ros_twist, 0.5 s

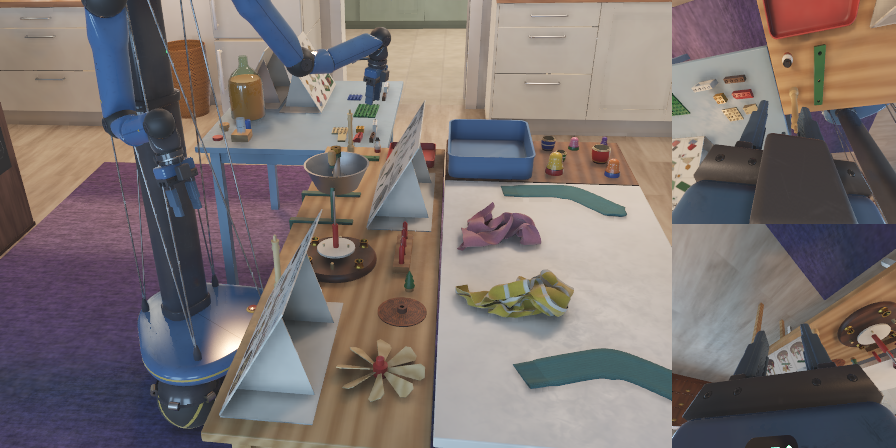R 386 -266 211, 30 0 -95, -1 100 0, 46. L 200 709 204, -14 -3 -99, 21 -98 0, 44. Base. Camera 1744 -1170 999, -60 64 -47, 74 67 -4

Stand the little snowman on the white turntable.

right_twist: {linear: {x: 0.000, y: 0.001, z: 0.000}, angular: {x: 0.00, y: 0.00, z: 0.00}}
right_gripper: {position: 0.046}
left_twist: {linear: {x: 0.000, y: 0.000, z: 0.000}, angular: {x: 0.00, y: 0.00, z: 0.00}}
left_gripper: {position: 0.044}
cmd_vel: {linear: {x: 0.002, y: 0.024}, angular: {z: -0.054}}
